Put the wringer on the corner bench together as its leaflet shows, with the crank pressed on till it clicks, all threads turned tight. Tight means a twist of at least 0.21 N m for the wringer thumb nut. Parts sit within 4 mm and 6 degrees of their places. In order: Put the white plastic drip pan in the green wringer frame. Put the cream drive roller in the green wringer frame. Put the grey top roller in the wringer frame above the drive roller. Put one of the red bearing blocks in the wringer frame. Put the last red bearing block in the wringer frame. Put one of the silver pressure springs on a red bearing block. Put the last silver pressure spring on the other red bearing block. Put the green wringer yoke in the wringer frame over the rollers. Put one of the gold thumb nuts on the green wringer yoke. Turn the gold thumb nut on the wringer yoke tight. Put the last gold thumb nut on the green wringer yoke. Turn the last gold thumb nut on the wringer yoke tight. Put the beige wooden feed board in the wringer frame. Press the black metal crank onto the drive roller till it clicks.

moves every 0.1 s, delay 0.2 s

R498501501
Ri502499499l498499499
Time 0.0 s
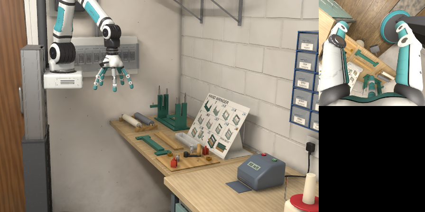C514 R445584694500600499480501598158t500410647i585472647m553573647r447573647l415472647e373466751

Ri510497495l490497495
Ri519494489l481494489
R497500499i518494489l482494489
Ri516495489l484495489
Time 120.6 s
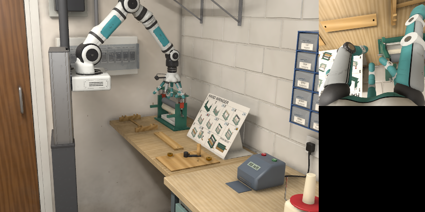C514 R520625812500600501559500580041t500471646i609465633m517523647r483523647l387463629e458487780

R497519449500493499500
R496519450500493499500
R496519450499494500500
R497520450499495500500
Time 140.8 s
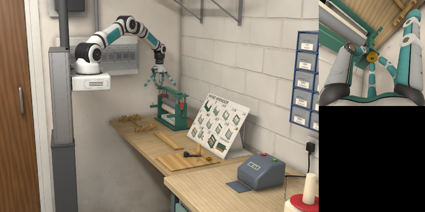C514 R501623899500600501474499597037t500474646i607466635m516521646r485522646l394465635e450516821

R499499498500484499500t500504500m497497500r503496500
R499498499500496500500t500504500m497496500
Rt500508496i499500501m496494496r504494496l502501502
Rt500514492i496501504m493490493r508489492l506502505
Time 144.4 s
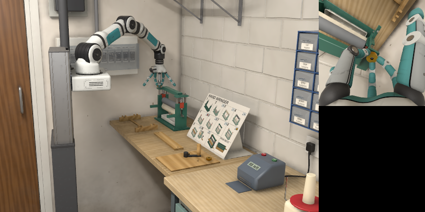C514 R501623899500600501509499600024t500481645i605466636m512516645r489517646l395466636e450516821

R500498499500552500500t500521487i495501503m488486490r511481487
R500497498500541500500t500512493i499500501m493492495r506489494l499500499
R500497498500521500500t500501500i502499499m499499500r501499500
Rt500499500i503499498m500501500r500501500
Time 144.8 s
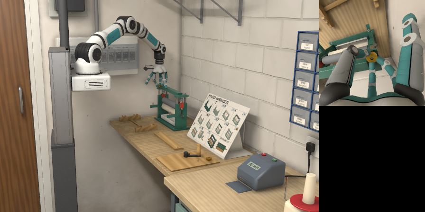C514 R501623899500600500576500565023t500481645i598468641m512515645r489517646l400468640e450516821

R499498498r499501500l497499498
R499499498500489500500t500500499m500501499
R499499499500469500500m500501499r499501499
R499499499500454500500t500497499m502503500r497503500
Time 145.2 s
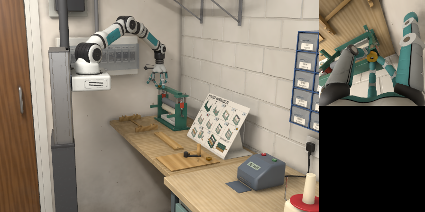C514 R501623899500600500582500558027t500478646i600467639m513517646r489519646l402468641e450516821

R499499498501449499500t500497499m503503500
R499498498501448499500m502503500
R499498498500448500500t500498500i505498496r498502500l495498496
R499499499500449500500t500499501i512496490m500501501r500498500l488496490
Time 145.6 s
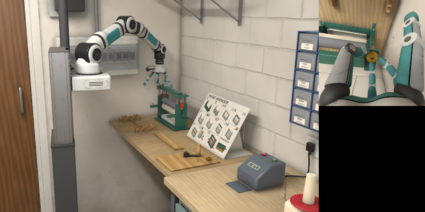C514 R501623899500600501526499597034t500476645i601467639m515520645r486521646l399467639e450516821

R499500499500449499500t500502501m499499501r502496500
R499499499500452499500t500502501r502496500
R499499498500470500500t500503501m498497501r502496500
R499499498500490500500t500504500m498497500r502497500
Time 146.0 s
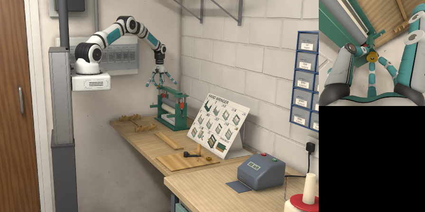C514 R501623899500600501450499586033t500475646i611464631m515521646r486520646l389464631e450516821

Rm497497500r499500500
Rt500502499m498498499r502497499
R499499498500504500500t500511494i496501503m494492495r507491494l502501502
R499499499500522500500t500515491i494502505m492489492r510487491l506502505
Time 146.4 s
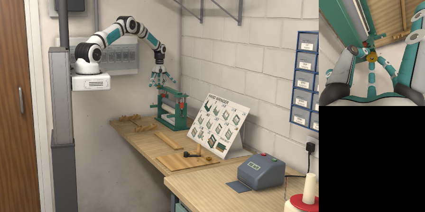C514 R501623899500600501435499576028t500479646i612463629m513518646r487518647l387463629e450516821

R499498499500542500500i494502505r509487492l507502506
R499498498500550500500t500516491i494502505m490489493r509485491l506502505
R499498498500551500500t500521487i494502505m487485490r512480488l506502505
R499497498501552500500t500526483i494502504m484482486r514477484l506502505
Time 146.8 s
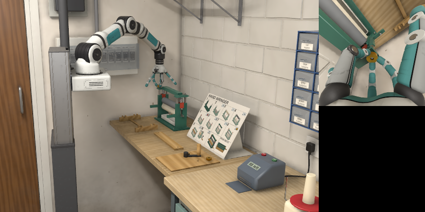C514 R501623899500600500474500596024t500481645i607465634m513516645r489517646l393465634e450517821

R499498498501552500500t500525484i494502504r513478485l506502504
R499498498500552501500t500523484i494502504m485484487l505502504
R499497499500551501500t500521487i494502504m486486489r511480487l503501502
R500498499500538500500t500511494i499501501m493493495r506490494l499500500
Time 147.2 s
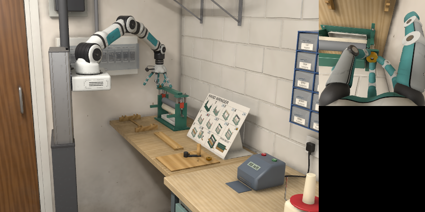C514 R501623899500600501551499586023t500482645i600467639m513515645r489517646l400467639e450516821

R500498499500517500500t500501500i503499498m500499500r501500500l498499499
Rt500500499m500501500r500501500
R499498498t500500499m500501500
R499498498500485500500t500500499r499501500
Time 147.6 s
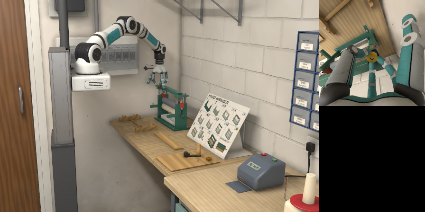C514 R501623899500600500583500556025t500480646i598468640m514515646r489518646l400468640e450517821

R499498499500464499500t500500499m500501499
R499499498501452499500t500497499m503503499r497503499
R499499498500449500500t500497499m503503499
R499499498500449500500t500498500
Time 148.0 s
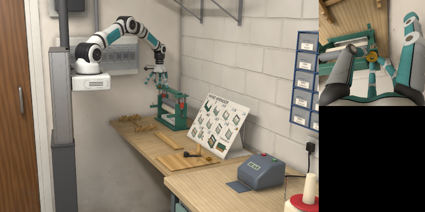C514 R501623899500600501558499582028t500478645i600467639m514518645r488519646l400467640e450516821

R499499499500448500500t500498501i506498495m501502501r498502501l496499497
R499498499500448499500t500499502i513496490m499501502r500499501l487496489
R499499498500449499500t500501502m498500502r501497501
R499499498500455500500t500503501m497498501
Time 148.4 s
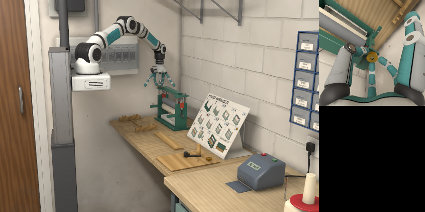C514 R501623899500600501482499598036t500475645i603467637m516520645r485522646l399467639e450516821

R499499498500474500500t500505500m497496500r503496500
Rt500504500m497496500r503496500
R499498499t500505498i499500501m497496498r503496498l498499498
R499498499500507500500t500513492i496501503m493491493r508490493l501500501
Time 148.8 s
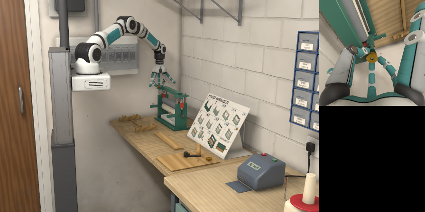C514 R501623899500600500435500576029t500478647i613463629m514519647r486519647l390464631e450516821

R499499499500527500500t500509494i493502506m495494495r506493495l505502505
R499498498500545500500r505493495l508502506
R499497498501551500500t500513493i494502505m492492495r506489494l507502506
R499498498501551500500t500521487i494502505m487486489r511482488l506502505
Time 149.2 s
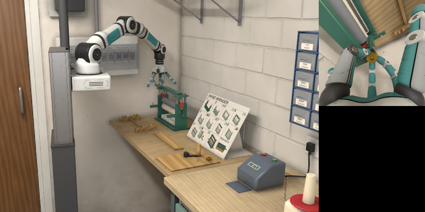C514 R501624899500600500459500591025t500481645i608465633m513516645r489518646l392465634e450517821

R499497499500551500500t500526482i494502505m484481485r514478484l506502504
R499497499500552501500t500524483i494502504m484482485l503501502
R500497499500552501500m484482486
R500497499500550500500t500521487i499501501m487486489r511482488l497499498
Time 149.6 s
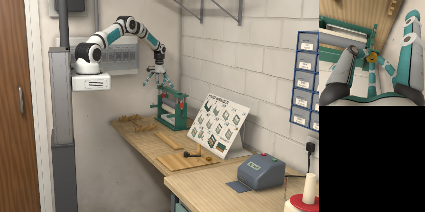C514 R501624899500600500536500593023t500482645i602467638m513515645r489517645l401468640e450516821

R499497499501534500500t500509495i502499499m494494496r505492496l499499499
R500497498501514500500t500500499i503499498m499500500r500501500l499500499
Rt500499500m500501500r500501500
R499498499500498500500r499501500
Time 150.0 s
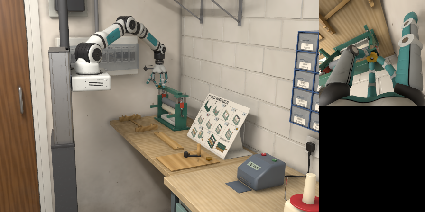C514 R501623899500600501583500556024t500481645i601467639m513515645r489517646l402468641e450516821

R499498499500481500500t500500499m500501499
R499498498500461500500t500499499i503499498m501502499r498502499l495498497
R499499498500451500500t500497499m502504500r497503500
R499499498500448500500m502503500l497500498
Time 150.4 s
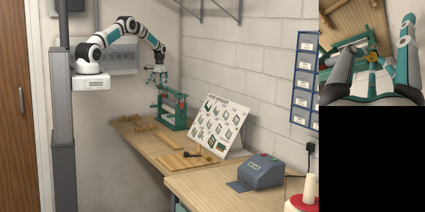C514 R501623899500600500570500572028t500478645i599468641m514517645r488518646l406470644e450516821

R499500498500448500500l497499498
R499499498501449499500i503499498l496499497
R499499498501449499500t500500502i511497490m499500502r501498501l484495487
R499498499500448500500t500501502m498499502r502497501
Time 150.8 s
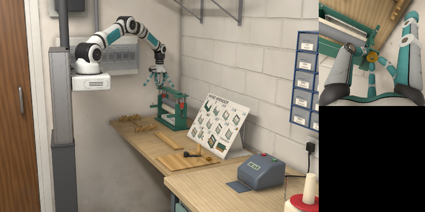C514 R501623899500600500498500600034t500476645i602467639m516520645r485521646l403469642e450517821

R499499499500458500500i509497492r502496500
R499499499500479499500t500504501m496496500r503496500
Rt500503499m498497499r502497499
R499499499500500500500t500512494i501500499m493491494r507491494l498499498
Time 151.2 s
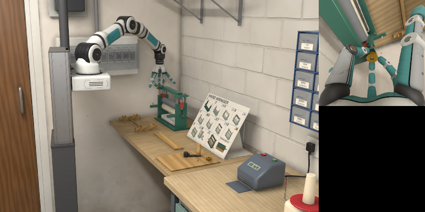C514 R501623899500600501437499577031t500476646i609465633m514519647r487518647l392465633e450516821

Rt500515491i496501503m491489492r510487491l502500502
Rt500510494i493502506m494493495r507491494l506502505
R499498498500510500500t500514492i494502505m492490493r509488492l506502505
R499498498500531500500t500515491i496501503m491489492r510487491l506502504
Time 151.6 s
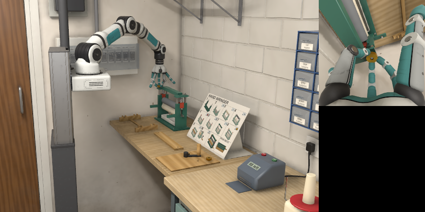C514 R501624899500600500436500576024t500480645i607465635m512516645r488516646l392465634e450517821

R499498498500546500500t500516491i497501502m490488492r510486491l504501503
R499497498500551500500t500519488m488486490r511483489l503501502
R499497498500552500500t500523485i498501501m486483487r513480486l504501503
R499498498501552500500t500524484i497501502m485482486r514479485l502501502
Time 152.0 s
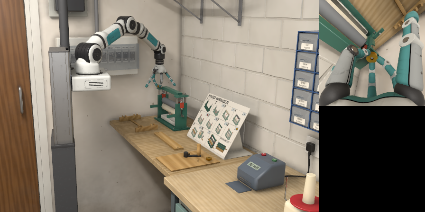C514 R501624899500600500481500598023t500481645i601467639m512515645r489517646l399467639e450517821

R499497498501551500500i496501503m484483486l502501501
R499497498500551501500t500523484i495501503r513480485l500500499
R499497499500548501500t500517489i498501501m488487490r510484490l499499499
R499497499501530500500t500506497i501500499m496495497r504494497l499498499
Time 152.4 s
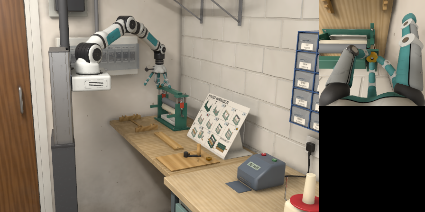C514 R501624899500600500557499582022t500482644i598468641m513515645r489516645l402469641e450516821

R499497499501511500500t500499500i504499498m501500500r500501500l497499498
Rm500501500
R499498498500496500500m500501500r499500500
R499498498500477500500t500500499r499500499
